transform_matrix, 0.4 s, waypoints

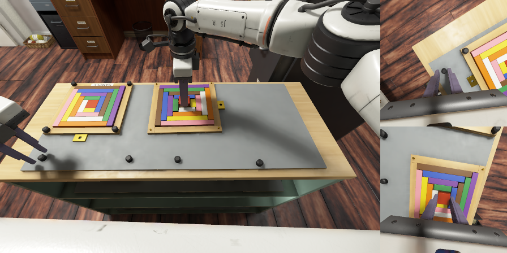R 548 34 54, 1 0 -100, 100 6 1, 37. L 328 442 42, 3 8 -100, 94 -34 0, 26. Base. Head 2 55. Camera 142 2 459, 58 2 -82, 3 -100 0
right matrix: -0.061 0.998 0.005 0.548 0.998 0.061 0.002 0.034 0.002 0.005 -1.000 0.054; gripper: 0.037
left matrix: 0.334 0.942 0.029 0.328 0.939 -0.335 0.082 0.442 0.087 -0.001 -0.996 0.042; gripper: 0.026
base: 0.000 0.000 0.000
head: 0.029 0.958

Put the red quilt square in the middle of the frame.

right matrix: -0.062 0.998 0.005 0.549 0.998 0.062 0.002 0.034 0.002 0.005 -1.000 0.041; gripper: 0.028
left matrix: 0.335 0.942 0.029 0.329 0.938 -0.336 0.082 0.442 0.087 0.000 -0.996 0.029
